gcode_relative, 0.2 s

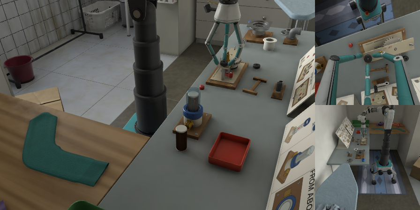R 379 -169 913, 0 0 -100, 80 60 0, 36, tips 0 -24 199, 21 12 199, -21 13 199. Base. Camera 543 -1125 1377, -34 76 -56, 92 38 -5

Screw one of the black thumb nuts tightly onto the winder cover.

G91 G1 X-0.1 Y-0.2 Z-0.7 A0.0 B0.0 C5.8 S36.2
